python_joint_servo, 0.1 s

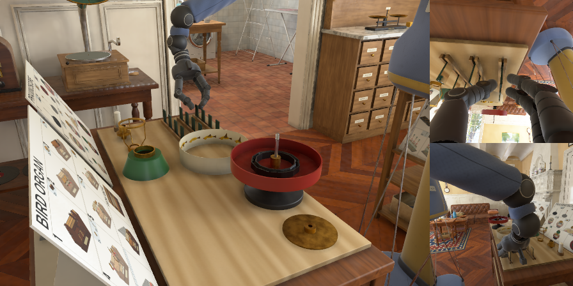R joints 101 66 -124 86 -52 47 -70, 719 -484 71, -7 68 -73, -99 -11 -1, 18, tips 0 -20 176, 15 20 178, -15 20 178. Torso joints 738. Camera 1069 731 493, -30 -86 -42, -94 33 0
arm.servo_j([1.756, 1.155, -2.163, 1.502, -0.908, 0.816, -1.225])
arm.gripper.move(0.018)
arm.move_thumb(0.000, -0.020, 0.176)
arm.move_index(0.015, 0.020, 0.178)
arm.move_middle(-0.015, 0.020, 0.178)
torso.move(0.738)

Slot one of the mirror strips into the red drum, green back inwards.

arm.servo_j([1.736, 1.153, -2.160, 1.497, -0.891, 0.810, -1.225])
arm.gripper.move(0.012)
arm.move_thumb(0.000, -0.016, 0.175)
arm.move_index(0.015, 0.017, 0.177)
arm.move_middle(-0.015, 0.017, 0.177)
